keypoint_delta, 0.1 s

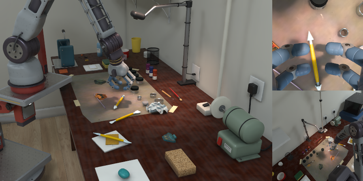R -62 575 1360, 18 94 28, 92 -6 -39, 22, tips 18 -19 130, 18 19 131, -18 19 131, -18 -19 131. Base. Camera 648, 0 40 92, 100 0 0

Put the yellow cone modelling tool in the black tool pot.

R503523518488500500499500506t500500500i500500500m500500500r500500500
